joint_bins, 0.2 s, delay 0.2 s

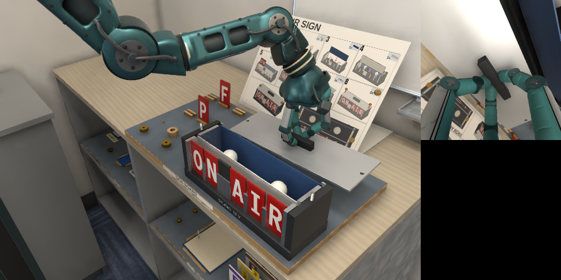R joints 3 28 69 -26 -66 -137, 586 -72 123, 0 0 -100, -75 66 0, 8, tips 0 -8 146, 18 10 152, -7 4 147. Torso joints 830. Base. Camera 213 -598 555, 25 78 -57, 94 -34 -6

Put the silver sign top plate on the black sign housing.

133 110 173 133 105 112 0 128 128 128 128 128 128 128 128 128 128 128 128 128
